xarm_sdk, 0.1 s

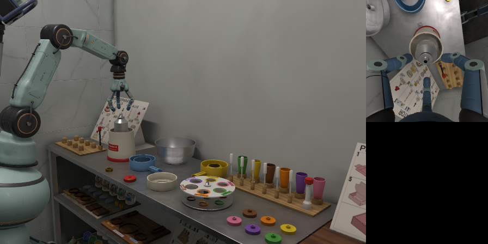R 478 68 265, 1 0 -100, -59 81 -1, 66, tips 0 -41 143, 36 20 143, -36 20 143. Base. Camera -517 -1433 567, 68 71 -20, 72 -69 1
arm.set_servo_cartesian([478.4, 67.7, 265.1, -179.5, 0.5, -144.0])
arm.set_gripper_position(396)
arm.move_thumb(0.0, -41.2, 143.3)
arm.move_index(35.7, 20.3, 143.1)
arm.move_middle(-35.6, 20.4, 143.0)
base.move(0.0, 0.0, 0.0)

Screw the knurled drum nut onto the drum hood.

arm.set_servo_cartesian([452.2, 45.7, 266.6, -180.0, -0.2, -142.0])
arm.set_gripper_position(299)
arm.move_thumb(0.0, -33.6, 134.9)
arm.move_index(28.6, 16.6, 133.7)
arm.move_middle(-28.6, 16.7, 133.7)
base.move(0.1, 0.1, 0.0)
